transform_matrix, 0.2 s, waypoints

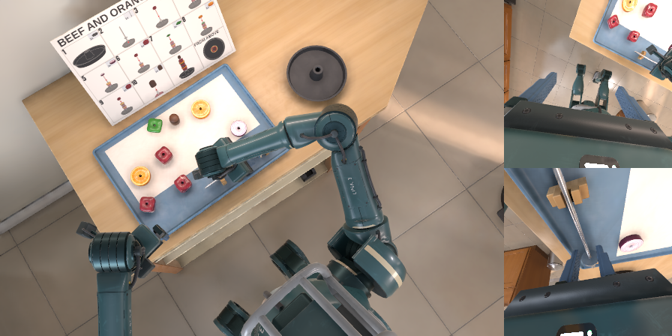R 441 -223 883, -10 -46 -88, 98 -19 -1, 30. L 399 120 1166, 0 0 -100, 0 -100 0, 110. Base. Camera 210 3 2153, 15 -17 -97, -73 -69 0
right matrix: 0.161 0.982 -0.097 0.441 0.867 -0.188 -0.462 -0.223 -0.472 -0.010 -0.882 0.883; gripper: 0.030
left matrix: 1.000 0.000 0.002 0.399 0.000 -1.000 0.000 0.120 0.002 0.000 -1.000 1.166; gripper: 0.110
base: 0.000 0.000 0.000

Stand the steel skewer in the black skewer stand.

right matrix: 0.152 0.984 -0.088 0.441 0.870 -0.175 -0.461 -0.223 -0.469 -0.007 -0.883 0.867
left matrix: 1.000 0.000 0.002 0.399 0.000 -1.000 -0.001 0.120 0.002 0.001 -1.000 1.166
base: -0.001 0.000 0.000
